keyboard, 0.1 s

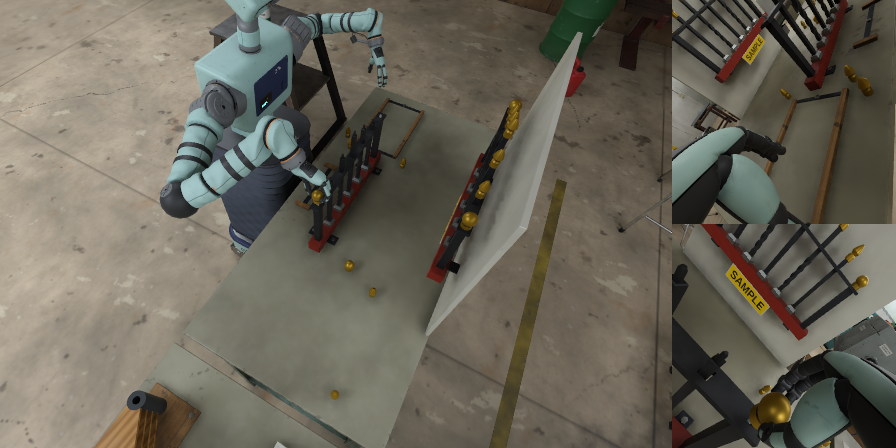R -23 750 579, 5 100 -7, 88 -7 -47, 25, tips 12 20 104, 20 57 105, 5 56 105. L 194 873 1284, 0 100 0, -45 0 89, 81, tips 13 10 103, 20 -88 105, 5 -89 105. Base. Camera 1015, 3 84 54, 100 -4 0

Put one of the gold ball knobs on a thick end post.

R> f2 x15
